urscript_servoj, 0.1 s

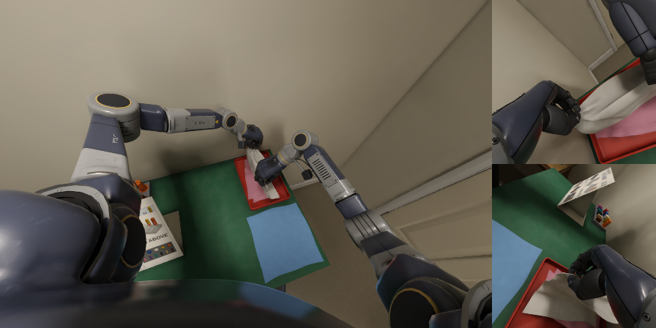R joints 17 42 -56 73 71 -90 -77, 431 -1 150, 0 1 -100, -44 90 1, 0, tips 17 46 120, 21 60 124, 4 59 124, -13 57 122, -28 59 109. L joints 29 83 -114 69 -74 29 152, 593 86 165, 8 5 -100, -53 85 0, 0, tips 17 -45 121, 21 -59 125, 4 -55 124, -12 -53 122, -27 -54 109. Torso joints 689. Base. Head 12 56. Camera 104 15 758, 54 12 -83, 21 -98 0
servoj([0.2919, 0.7389, -0.9763, 1.2706, 1.2363, -1.5744, -1.3482]) # right
rq_move(255) # right
set_thumb([0.017, 0.046, 0.120]) # right
set_index([0.021, 0.060, 0.124]) # right
set_middle([0.004, 0.059, 0.124]) # right
set_ring([-0.013, 0.057, 0.122]) # right
set_little([-0.028, 0.059, 0.109]) # right
servoj([0.5083, 1.4546, -1.9965, 1.2009, -1.2984, 0.4984, 2.6457]) # left
rq_move(255) # left
set_thumb([0.017, -0.045, 0.121]) # left
set_index([0.021, -0.059, 0.125]) # left
set_middle([0.004, -0.055, 0.124]) # left
set_ring([-0.012, -0.053, 0.122]) # left
set_little([-0.027, -0.054, 0.109]) # left
set_torso([0.689])
set_base([0.000, 0.000, 0.0000])
set_head([0.2102, 0.9770])

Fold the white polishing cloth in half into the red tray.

servoj([0.2839, 0.7277, -0.9811, 1.2672, 1.2275, -1.5592, -1.3494]) # right
rq_move(254) # right
set_thumb([0.017, 0.054, 0.116]) # right
set_index([0.021, 0.051, 0.121]) # right
set_middle([0.004, 0.056, 0.123]) # right
set_ring([-0.013, 0.058, 0.122]) # right
servoj([0.5253, 1.4439, -2.0044, 1.2106, -1.3033, 0.4878, 2.6356]) # left
set_thumb([0.017, -0.056, 0.117]) # left
set_index([0.020, -0.047, 0.121]) # left
set_middle([0.004, -0.052, 0.123]) # left
set_base([0.000, 0.000, -0.0001])
